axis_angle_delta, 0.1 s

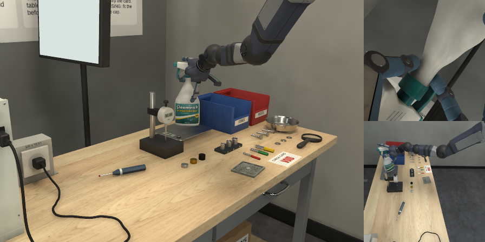R 344 -604 236, 44 -73 -53, 86 52 0, 22, tips 0 -19 145, 89 0 145, 0 19 145, -94 0 144. Base. Camera 183 885 535, 12 -94 -31, -99 -13 2

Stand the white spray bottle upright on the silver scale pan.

position: 0.1 -0.1 -1.4; rotation: 0.02 -0.05 -1.00 1.9; gripper: 0.7; thumb: 0.1 2.3 -1.4; index: 0.0 0.0 0.0; middle: -0.4 -3.2 -2.1; ring: 0.0 0.0 0.0
base: 0.0 0.0 0.0
